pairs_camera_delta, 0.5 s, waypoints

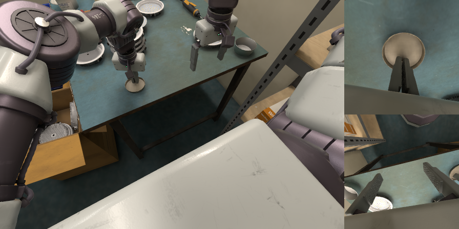R 121 -186 524, 0 49 87, -89 40 -23, 104. L -155 -138 652, 0 49 87, -100 -6 3, 4. Camera 504, 0 -48 -87

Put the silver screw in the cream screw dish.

R: position x=+0 y=+0 z=+0 rotation rx=+0.1 ry=+0.0 rz=+0.0 | L: position x=+1 y=+0 z=+1 rotation rx=-0.1 ry=+0.0 rz=+0.0 grip=+13
